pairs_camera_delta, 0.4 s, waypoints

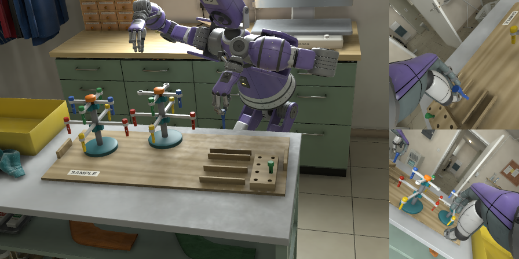R -241 -353 1997, 2 99 12, -19 12 -97, 46, tips 15 16 124, 24 77 125, 6 77 125, -10 40 66. L 99 -71 1610, 9 87 48, 59 -43 68, 14, tips 15 -31 124, 24 -60 126, 6 -60 125, -10 -43 56. Base. Camera 934, -9 -87 -48

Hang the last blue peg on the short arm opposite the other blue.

R: position x=+0 y=+0 z=+0 rotation rx=-0.1 ry=+0.0 rz=+0.0 grip=-1 thumb thumb_x=+0 thumb_y=+0 thumb_z=+0 index index_x=+0 index_y=+0 index_z=+0 middle middle_x=+0 middle_y=+0 middle_z=+0 ring ring_x=+0 ring_y=+0 ring_z=+0 | L: position x=-135 y=-75 z=+29 rotation rx=+0.1 ry=+2.5 rz=+1.2 grip=-13 thumb thumb_x=+2 thumb_y=-13 thumb_z=-4 index index_x=-1 index_y=+8 index_z=-2 middle middle_x=+0 middle_y=+4 middle_z=-2 ring ring_x=+0 ring_y=+1 ring_z=+1 | base forward=+0 left=+0 turn_left=+0.0
